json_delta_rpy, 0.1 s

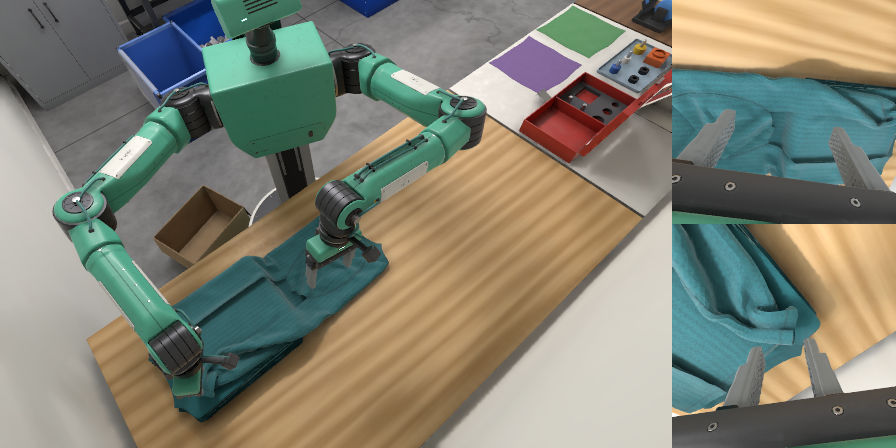R 747 -356 981, 6 -17 -98, 99 -13 9, 38. L 636 -7 1085, 16 -22 -96, 34 -90 26, 90. Base. Camera 1004 -48 1900, -51 9 -86, 29 95 -7

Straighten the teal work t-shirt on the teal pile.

{"right": {"position": {"x": 4.3, "y": -0.5, "z": 1.3}, "rotation": {"roll": 0.2, "pitch": 1.0, "yaw": -3.0}}}
